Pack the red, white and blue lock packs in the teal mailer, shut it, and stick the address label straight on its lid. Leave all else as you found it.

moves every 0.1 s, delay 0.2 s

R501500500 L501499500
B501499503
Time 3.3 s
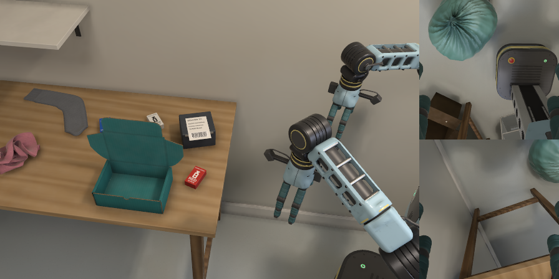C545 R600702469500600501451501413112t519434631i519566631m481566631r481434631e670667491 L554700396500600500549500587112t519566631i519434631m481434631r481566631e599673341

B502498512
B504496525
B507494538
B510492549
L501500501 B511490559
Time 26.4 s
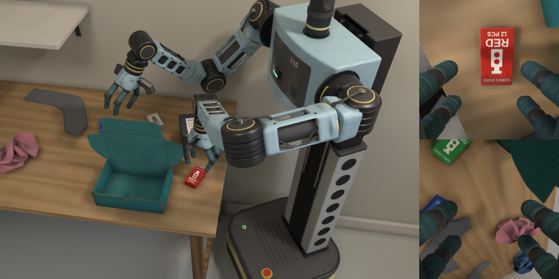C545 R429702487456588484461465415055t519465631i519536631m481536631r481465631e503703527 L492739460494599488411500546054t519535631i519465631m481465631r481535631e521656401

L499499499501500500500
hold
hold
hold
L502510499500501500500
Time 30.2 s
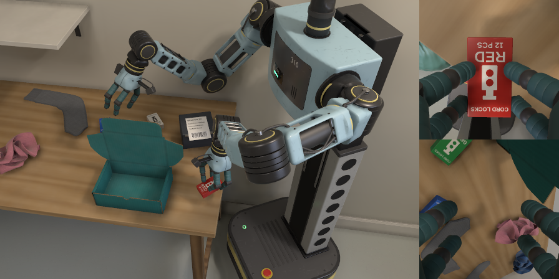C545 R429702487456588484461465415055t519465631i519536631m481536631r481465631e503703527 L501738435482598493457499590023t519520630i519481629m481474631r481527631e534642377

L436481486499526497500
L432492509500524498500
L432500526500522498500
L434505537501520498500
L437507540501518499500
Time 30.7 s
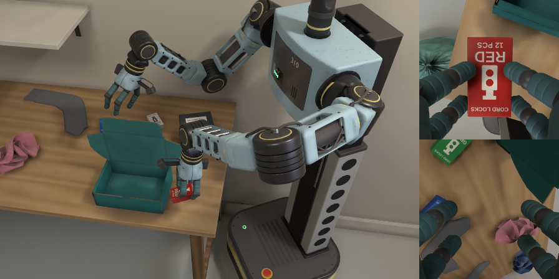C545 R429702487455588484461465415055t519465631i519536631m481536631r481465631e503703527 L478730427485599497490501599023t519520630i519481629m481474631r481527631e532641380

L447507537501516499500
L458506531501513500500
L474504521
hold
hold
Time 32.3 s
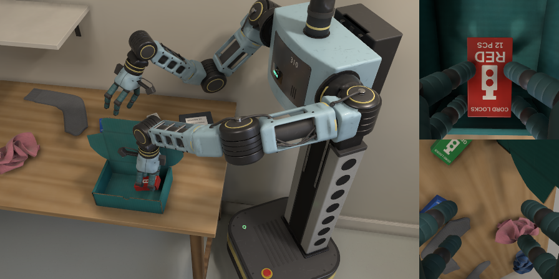C545 R429702487456588484461465415055t519465631i519536631m481536631r481465631e503703527 L454744442488599502514500599023t519520630i519481629m481474631r481527631e521659404

L502523500i500504499m500510498r500490498
L501514500t500499500i500501500m500503500r500497500
Lt500501501i500499501m500499500r500501500
Lt500504501i500497501m500497500r500503500
Lt500506501i500495501m500495500r500505500
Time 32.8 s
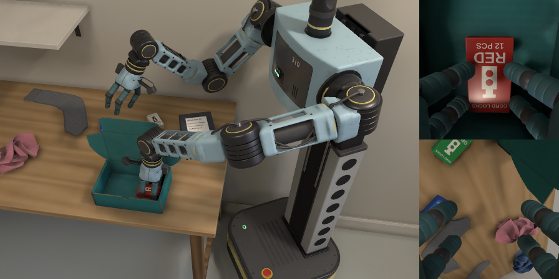C545 R430701487455588484461465415055t519465631i519536631m481536631r481465631e503702527 L454751443487599502514500599024t518520629i519480629m481473631r481528631e521664407

Lt500514502i500486502m500491500r500509500
Lt500517502i500482502m500495500r500505500
Lt500520503i500479503r500502500
R500500500 Lt501517502i500489501
Lt500505501i500499501
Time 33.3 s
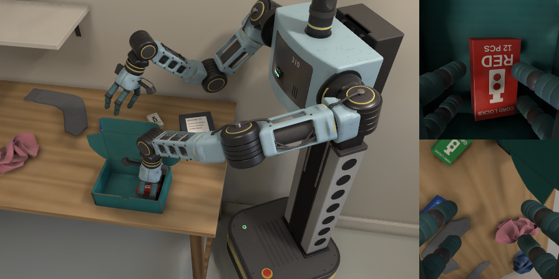C545 R429702487456588484461465415055t519465631i519536631m481536631r481465631e503703527 L454753442487599502514499599052t518535631i519466631m481466631r481536631e521665407

Lt500496500i500503500
Lt500493500i500504500
hold
Lt500497500
hold
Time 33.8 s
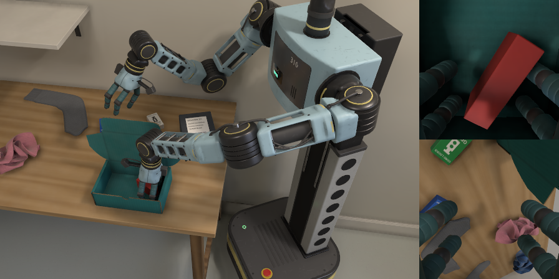C545 R429702487455588484461465415055t519465631i519536631m481536631r481465631e503703527 L454753443488599502514500599054t519535631i519465631m481466631r481534631e521665408

hold
hold
L502485500t500501500i500499500m500499500r500501500
L502470500t500494500i500506500m500506500r500494500
L501454498t500488500i500512500m500512500r500488500
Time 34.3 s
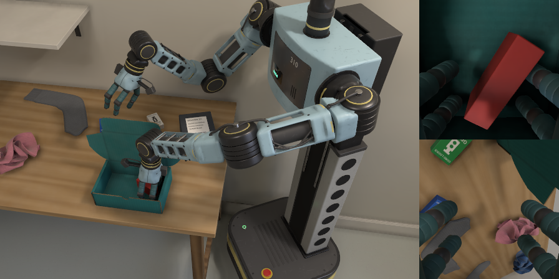C545 R429702487456588484461465415055t519465631i519536631m481536631r481465631e503703527 L454752443488599502514500599052t519534631i519466631m481466631r481534631e521665407

L500446493t500488500i500512500m500512500r500488500
L495447476500501501500t500488500i500512500m500513500r500487500
L489454459500501502500t500497499i500504499m500505499r500495499
L487465452501500503500t500493498i500509497m500509497r500490497
L488474456t500498499i500502499m500502499r500497499
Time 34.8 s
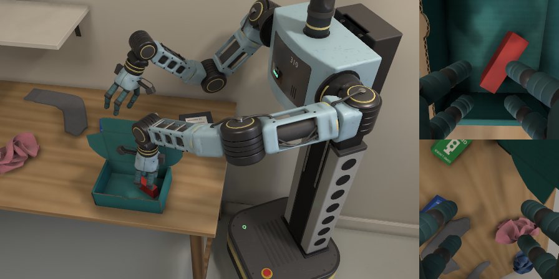C545 R429702487456588484461465415055t519465631i519536631m481536631r481465631e503703527 L452734437486599502515500599024t519520631i519479631m481480631r481520631e522653399

L493484471t500495499i500506499m500506499r500494499
L497491485t500500501i500501501m500500501r500500501
Lt500499500i500501500m500502500r500498500
Lt500501501i500499501m500499501r500502501
Lt500498500i500502500m500503500r500497500
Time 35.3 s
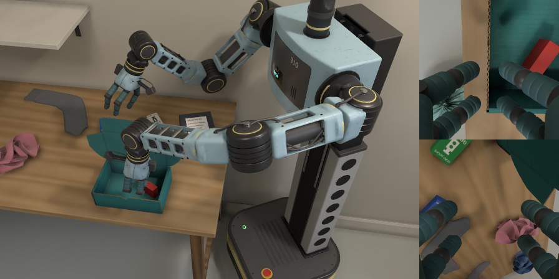C545 R429702487456588484461465415055t519465631i519536631m481536631r481465631e503703527 L448727426485599503514500599017t519517631i519484630m481484630r481516630e524650393

Lt500501501i500498501m500498501r500502501
L501506500i500499501m500499501
L501518500i500499501
L501530500r500501500
L502537500
L502538500t500494500i500505500m500506500r500495500
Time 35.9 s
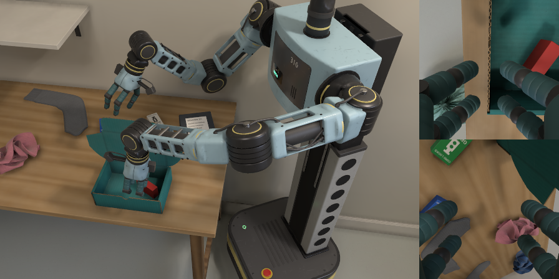C545 R429702487456588484461465415055t519465631i519536631m481536631r481465631e503703527 L448730426485599503514500599018t519517631i519483631m481483631r481517631e523653394

L502534501
L502526500t500494500i500505500m500506500
Lt500494500i500505500m500506500r500495500
Lt500494500i500505500m500506500r500495500
Lt500494500i500505500m500506500r500495500
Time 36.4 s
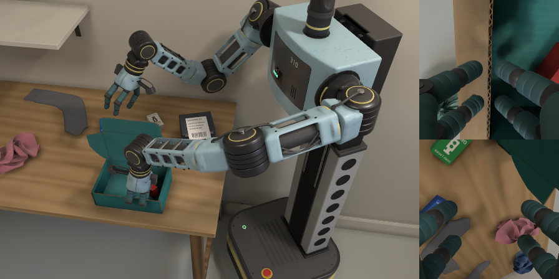C545 R429702487456588484461465415055t519465631i519536631m481536631r481465631e503703527 L448743426485599503514500599007t519511631i519488631m481489631r481513631e523660397

Lt500499500i500505500m500501500r500495500
Lt500497499i500501500m500503499r500499500
Lt500494497i500506497m500508496r500495497
Lt500491496i500511495m500513494r500491495
L503500500500499500500t500489495i500513493m500516492r500488494
L510500502500492500500m500515493e501494496
L520499505500484500500e501487491
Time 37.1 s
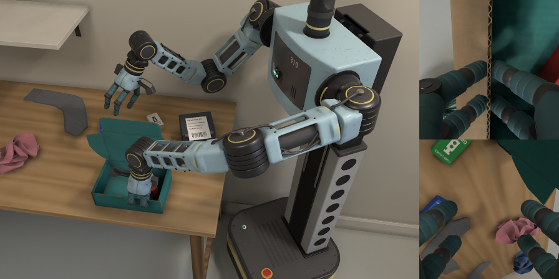C545 R429702487456588484461465415055t519465631i519536631m481536631r481465631e503703527 L448744426485599503514500599000t519507631i519492631m481492631r481507630e523661397

L530499509500474500500
L537500512500467500500
L541500515500463500500
L541500517500461500500
L539500520500460500500
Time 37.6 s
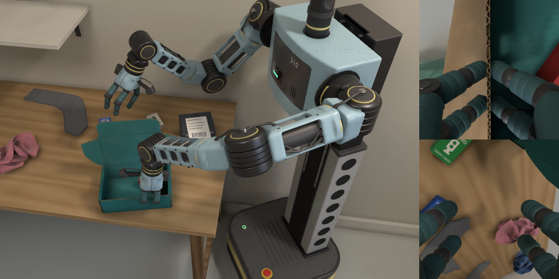C545 R429702487456588484461465415055t519465631i519536631m481536631r481465631e503703527 L459744429484599497481500598000t519506631i519492631m481493631r481507630e524654393

L537500522500459499500
L534500523501459499500
L531500524501459500500
L528500525500459500500
L525500525500460500500
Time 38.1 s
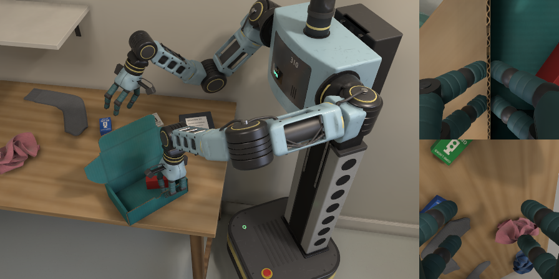C545 R429702487456588484461465415055t519465631i519536631m481536631r481465631e503703527 L473744437488599490433500574000t519506631i519492631m481493631r481507630e523650394

L521500525500460500500
L519500525500460500500
L515500524500459500500
L513500524501459500500e494505520
L509500522501460500500
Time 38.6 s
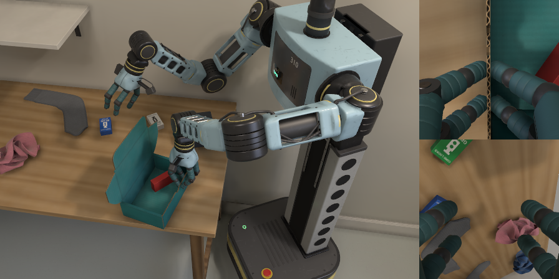C545 R429702487456588484461465415055t519465631i519536631m481536631r481465631e503703527 L481744447495599485404500527000t519506631i519492631m481493631r481507630e521651401

L507500520501462500500
L505500516500466500500
L503500513500472500500t500493497i500510496m500511495r500492496
L502500508500481500500t500498499i500503499m500504499r500497499
Lt500501500i500499500m500499500r500501500
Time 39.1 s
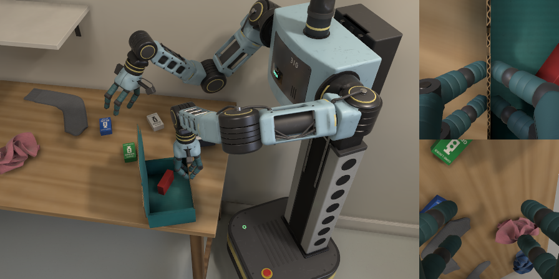C545 R429702487456588484461465415055t519465631i519536631m481536631r481465631e503703527 L484744455503599485402500478000t519506631i519492631m481493631r481507630e519653407

Lt500503500i500497500m500497500r500503500
Lt500504500i500494500m500495500r500505500
Lt500517499i500483500m500484499r500518500
Lt500528498i500474500m500474499r500527500
Lt500522499i500479500m500478499r500522500
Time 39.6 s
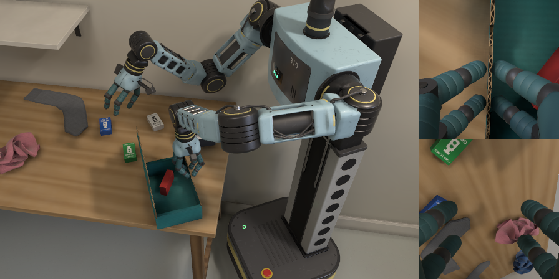C545 R429702487456588484461465415055t519465631i519536631m481536631r481465631e503703527 L484745456505599485405500469011t519514632i519486631m481486632r481513631e519653408

hold
Lm500495500r500505500
hold
hold
R502509510497507498500 L501485499
R503520521494514495500 L502471497501502500500t500494500i500506500m500506500r500494500
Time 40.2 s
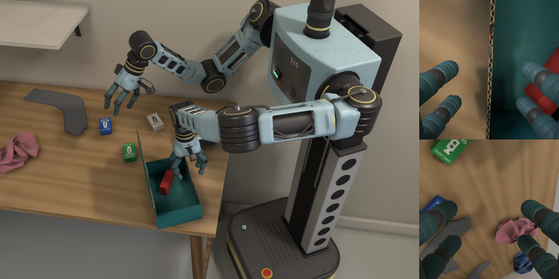C545 R429702487456588484461465415055t519465631i519536631m481536631r481465631e503703527 L484745456505599485405500469054t519535631i519465631m481465631r481535631e519653408

R504534534492522491500 L502459486504512499500t500499500i500502500m500502500r500498500
R506544542491528487500 L504457473508523498500t500495500i500508499m500508499r500492499
R510553544493530484500 L504460460512534497500t500495500i500505500m500505500r500495500
R515559542495529481500e523513503 L505465452514541497500t500495500i500505500m500505500r500495500
R521561541499524480500e521511504 L504468447515545497500t500495500i500504500m500505500r500496500
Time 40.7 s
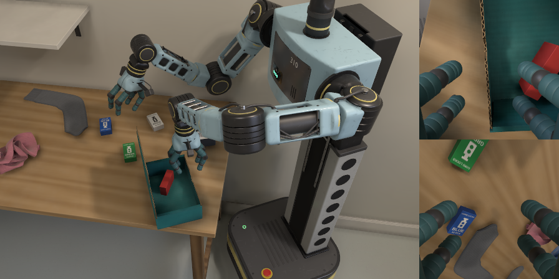C545 R430715500463592486435464433055t519465631i519536631m481536631r481465631e510708530 L485731450504600491401503488043t519530631i519471631m481471631r481529631e523645396

R526559541501519480500 L504469446516546497500t500496500i500504500r500496500
R532553544503513482500 L502469445516547499500i500505499m500505499r500495499
R534545547504508484500 L501468445516547501500t500498500i500502500m500501500r500498500
R532535544504504488500 L499467445516547504500t500497499i500504499m500505499r500496499
R527526536503502491500 L497466445516547506500t500501500i500499500m500499500r500501500
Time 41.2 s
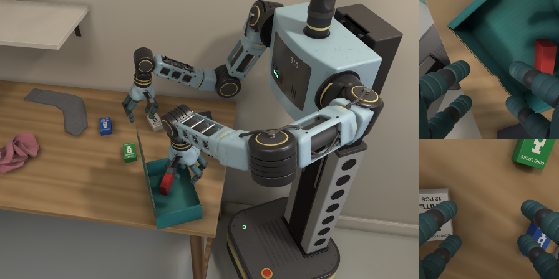C545 R441738517485599493413484453055t519465631i519536631m481536631r481465631e519713534 L485719429507599510413501550032t519525631i519477630m481476631r481523630e537643374

R519516524502501494500 L492468446516547509500t500500501i500499501r500501501
L487473447515547511500
L481481450515547513500
L475489453514546515500
L469497457514545517500
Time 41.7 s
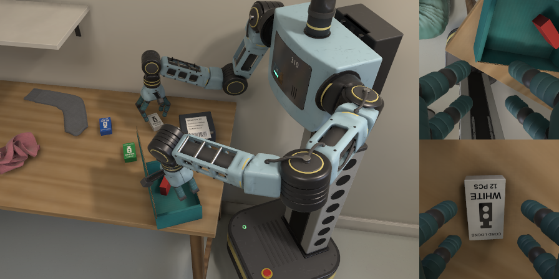C545 R448745526494600496412492454055t519465631i519536631m481536631r481465631e524714538 L481707408508596527461478589032t519524632i519476631m481476631r481524631e547645364

L465504461514544519500
L464508466513540518500
L467510472511535516500
L478508482507523512500
L489505491503513507500
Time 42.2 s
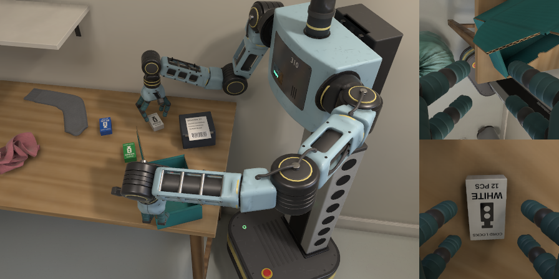C545 R448745526494600496411493454055t519465631i519536631m481536631r481465631e524714538 L467707392507590542521457588032t519524632i519476631m481476631r481524631e540652369

hold
hold
hold
hold
hold
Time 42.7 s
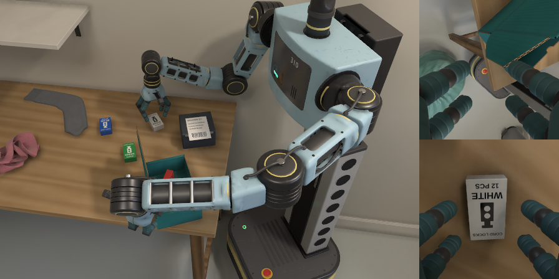C545 R448745526494600496411493454055t519465631i519536631m481536631r481465631e524714538 L464709390507590544534457584032t519524632i519476631m481476631r481524631e537653373

hold
R500500500
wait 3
R501509501
R501518501
R501525500
R501525500
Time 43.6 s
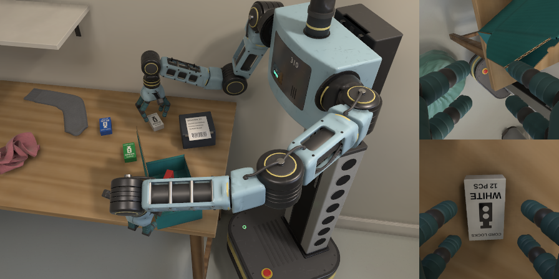C545 R448747526494600496411493454055t519465631i519536631m481536631r481465631e524714538 L464709390507590544534457584032t519524632i519476631m481476631r481524631e537653373

R501518500
hold
hold
Rt500505500i500495500m500495500r500505500
R501500500
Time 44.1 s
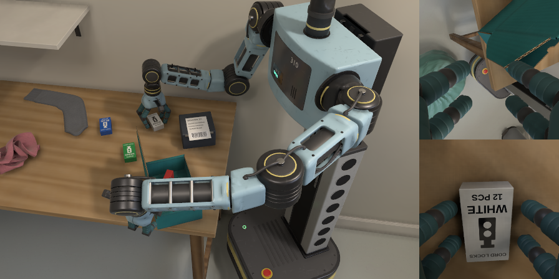C545 R448755526494600496411493454055t519465631i519536631m481536631r481465631e526715538 L464709390507590544534457584032t519524632i519476631m481476631r481524631e537653373

Rt500505500i500495500m500495500r500505500
Rt500505500i500495500m500495500r500505500
Rt500505500i500495500m500495500r500505500
Rt500505500i500495500m500495500r500505500
Rt500506500i500495500m500495500r500505500
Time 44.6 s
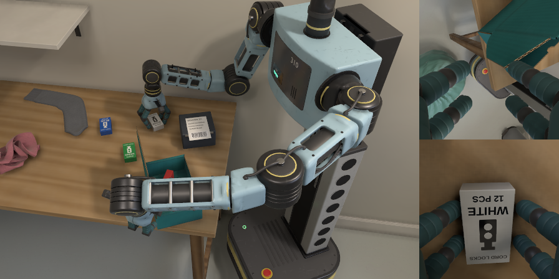C545 R448755526494600496411493454043t519471631i519530631m481530631r481470631e526715538 L464709390507590544534457584032t519524632i519476631m481476631r481524631e537653373

Rt500502499i500497499m500497499r500503499
Rt500506498i500490497m500490497r500509497
Rt500510497i500483496m500484496r500515496
Rt500511497i500482495m500482495r500517495
Rt500511497
Rm500484495
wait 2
R501486496500499501500
R501474488500499502500
